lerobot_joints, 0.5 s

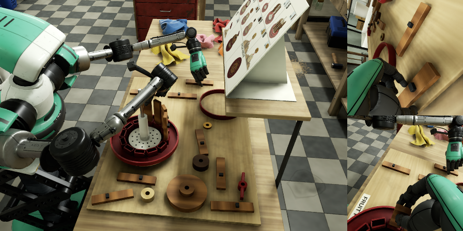R joints 118 19 -88 77 134 -75 -21, 468 79 162, -37 0 -93, 7 100 -3, 9, tips 15 32 125, 24 56 126, 7 57 125, -10 43 56, -22 42 51. L joints 87 48 -46 42 101 -89 -110, 659 413 26, 40 -2 -92, 5 100 0, 24, tips 15 -19 124, 15 -72 125, 6 -44 74, -10 -40 66, -22 -39 59. Torso joints 153. Base. Camera 652 -749 826, -8 75 -66, 99 10 -1
{"right_j1.pos": 118.2, "right_j2.pos": 18.9, "right_j3.pos": -87.8, "right_j4.pos": 76.8, "right_j5.pos": 134.4, "right_j6.pos": -75.4, "right_j7.pos": -20.5, "right_grip.pos": 10, "right_thumb_x.pos": 14.8, "right_thumb_y.pos": 32.2, "right_thumb_z.pos": 124.7, "right_index_x.pos": 23.8, "right_index_y.pos": 56.1, "right_index_z.pos": 126.1, "right_middle_x.pos": 6.5, "right_middle_y.pos": 56.8, "right_middle_z.pos": 125.5, "right_ring_x.pos": -10.1, "right_ring_y.pos": 42.9, "right_ring_z.pos": 56.0, "right_little_x.pos": -21.7, "right_little_y.pos": 41.6, "right_little_z.pos": 51.2, "left_j1.pos": 86.7, "left_j2.pos": 47.7, "left_j3.pos": -46.2, "left_j4.pos": 42.0, "left_j5.pos": 101.0, "left_j6.pos": -89.5, "left_j7.pos": -110.0, "left_grip.pos": 25, "left_thumb_x.pos": 14.8, "left_thumb_y.pos": -19.2, "left_thumb_z.pos": 124.4, "left_index_x.pos": 14.7, "left_index_y.pos": -72.1, "left_index_z.pos": 125.1, "left_middle_x.pos": 6.4, "left_middle_y.pos": -43.8, "left_middle_z.pos": 73.7, "left_ring_x.pos": -9.8, "left_ring_y.pos": -40.3, "left_ring_z.pos": 65.5, "left_little_x.pos": -21.5, "left_little_y.pos": -38.9, "left_little_z.pos": 59.5, "t1.pos": 153.3, "forward.pos": 0.0, "left.pos": 0.0, "turn_left.pos": 0.0}

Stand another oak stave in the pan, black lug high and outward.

{"right_j1.pos": 119.2, "right_j2.pos": 18.1, "right_j3.pos": -86.8, "right_j4.pos": 75.2, "right_j5.pos": 134.8, "right_j6.pos": -77.0, "right_j7.pos": -20.0, "right_grip.pos": 30, "right_thumb_x.pos": 14.7, "right_thumb_y.pos": 22.3, "right_thumb_z.pos": 124.2, "right_index_x.pos": 23.8, "right_index_y.pos": 70.4, "right_index_z.pos": 125.6, "right_middle_x.pos": 6.5, "right_middle_y.pos": 69.7, "right_middle_z.pos": 125.4, "right_ring_x.pos": -10.1, "right_ring_y.pos": 40.4, "right_ring_z.pos": 59.5, "right_little_x.pos": -21.7, "right_little_y.pos": 40.1, "right_little_z.pos": 54.2, "left_j1.pos": 86.6, "left_j2.pos": 47.6, "left_j3.pos": -46.2, "left_j4.pos": 41.9, "left_j5.pos": 101.0, "left_j6.pos": -89.4, "left_j7.pos": -110.1, "left_grip.pos": 21, "left_thumb_x.pos": 15.0, "left_thumb_y.pos": -19.8, "left_thumb_z.pos": 124.3, "left_index_x.pos": 14.6, "left_index_y.pos": -65.5, "left_index_z.pos": 125.3, "left_middle_x.pos": 6.3, "left_middle_y.pos": -43.9, "left_middle_z.pos": 73.9, "left_ring_x.pos": -9.9, "left_ring_y.pos": -41.0, "left_ring_z.pos": 64.8, "left_little_x.pos": -21.6, "left_little_y.pos": -39.0, "left_little_z.pos": 59.5, "t1.pos": 153.2, "forward.pos": 0.0, "left.pos": 0.0, "turn_left.pos": 0.0}
